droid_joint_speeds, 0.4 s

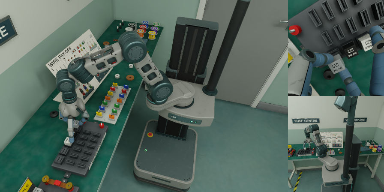R joints 46 10 23 96 1 59 15, 402 -464 93, 1 -4 -100, 31 -95 4, 23, tips 0 -20 156, 98 0 156, 0 22 157, -98 0 156. Torso joints 522. Base. Camera 905 -32 869, -70 -15 -70, -25 97 5

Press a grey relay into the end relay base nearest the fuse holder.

[0.00, 0.00, 0.01, -0.01, 0.00, 0.00, 0.00, 0.95, 0.000, 0.000, 0.000, 0.000, 0.000, 0.000, 0.000, 0.000, 0.000, 0.000, 0.000, 0.000, 0.000, 0.000, 0.000, 0.000]
